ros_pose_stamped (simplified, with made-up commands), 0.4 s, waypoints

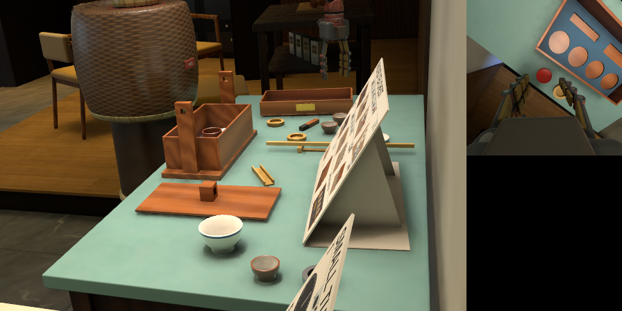R 570 366 877, -1 -1 -100, -64 -77 1, 69. Base. Camera 1074 -1478 1313, -42 84 -35, 90 42 -9
pose: {position: {x: 0.5700, y: 0.3658, z: 0.8767}, orientation: {x: 0.941, y: -0.338, z: -0.003, w: 0.005}}
gripper: {position: 0.0692}
base: {forward: 0.0000, left: 0.0000, turn_left: 0.000}

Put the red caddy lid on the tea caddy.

pose: {position: {x: 0.5727, y: 0.3735, z: 0.8597}, orientation: {x: 0.939, y: -0.344, z: 0.000, w: -0.003}}
base: {forward: 0.0000, left: 0.0002, turn_left: 0.000}
